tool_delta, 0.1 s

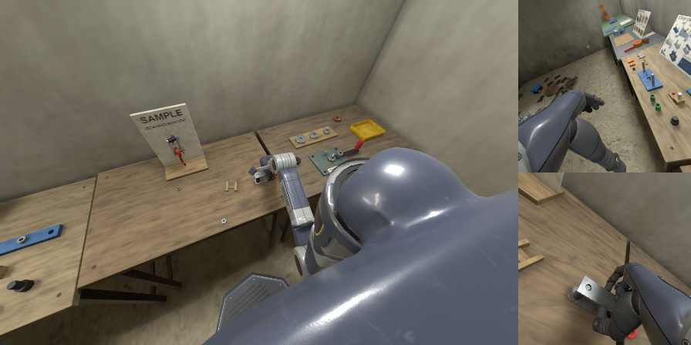R 31 643 479, -1 100 2, -31 -2 95, 13, tips 18 27 106, 19 66 108, 7 45 63, -10 42 56, -22 41 51. L -569 293 -109, -21 97 15, 82 9 57, 96, tips 15 12 123, 21 -106 124, 4 -106 125, -13 -107 122, -28 -104 102. Base. Head -36 53. Camera 1507, 0 80 61, 100 0 0

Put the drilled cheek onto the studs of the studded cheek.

R500500503500500500487t501515494i502484492m500500500r500500500l501499501 L500500500 B500500500
